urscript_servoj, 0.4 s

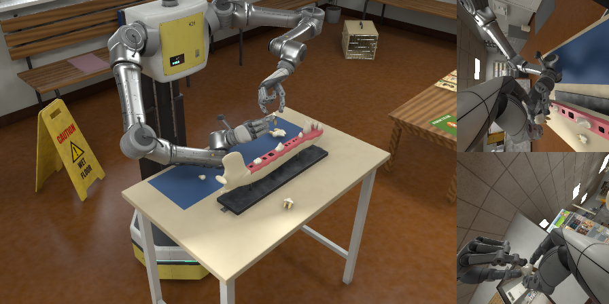R joints 43 34 -83 91 -87 -71 -148, 579 26 258, 44 84 31, 71 -54 45, 15, tips 15 26 134, 17 67 136, 7 47 72, -11 45 64. L joints 64 62 -63 129 88 -36 -64, 567 47 279, 58 -38 -72, 57 82 3, 22, tips 14 -24 134, 16 -77 136, 7 -47 80, -11 -43 71. Torso joints 805. Base. Camera 1480 -1031 1064, -60 56 -57, 69 72 -1
servoj([0.7511, 0.5901, -1.4461, 1.5797, -1.5246, -1.2444, -2.5877]) # right
rq_move(219) # right
set_thumb([0.015, 0.026, 0.134]) # right
set_index([0.017, 0.067, 0.136]) # right
set_middle([0.007, 0.047, 0.072]) # right
set_ring([-0.011, 0.045, 0.064]) # right
servoj([1.1141, 1.0897, -1.1069, 2.2523, 1.5292, -0.6337, -1.1246]) # left
rq_move(200) # left
set_thumb([0.014, -0.024, 0.134]) # left
set_index([0.016, -0.077, 0.136]) # left
set_middle([0.007, -0.047, 0.080]) # left
set_ring([-0.011, -0.043, 0.071]) # left
set_torso([0.805])
set_base([0.000, 0.000, 0.0000])

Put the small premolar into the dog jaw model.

rq_move(255) # right
set_thumb([0.015, 0.032, 0.133]) # right
set_index([0.018, 0.062, 0.134]) # right
servoj([1.1035, 1.0534, -1.1227, 2.2128, 1.5050, -0.6274, -1.1422]) # left
rq_move(225) # left
set_thumb([0.015, -0.030, 0.134]) # left
set_index([0.017, -0.068, 0.136]) # left
set_base([0.000, 0.000, 0.0002])
